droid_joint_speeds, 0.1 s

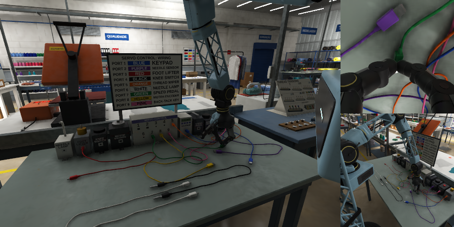R joints 10 65 -33 114 -94 -21 78, 492 -383 39, -2 -16 -99, 99 -13 0, 0, tips 0 -12 175, 30 111 168, 0 8 177, -30 110 168. Torso joints 714. Camera 196 412 451, 61 -73 -30, -77 -64 -1

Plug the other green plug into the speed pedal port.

[0.00, 0.01, -0.01, -0.02, -0.03, -0.01, 0.03, 1.00, 0.000, 0.000, 0.000, 0.000, 0.000, 0.000, 0.000, 0.000, 0.000, 0.000, 0.000, 0.000, 0.000]
